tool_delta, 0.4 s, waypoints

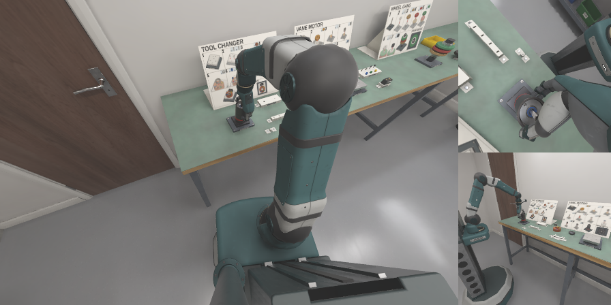R 59 520 565, -27 80 53, 36 60 -72, 67, tips 10 6 124, 24 88 125, 6 89 125. Base. Camera 1483, 0 85 52, 100 0 0

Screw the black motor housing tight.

R502501502501501501508t499495500i500504500m500505500 B500500499
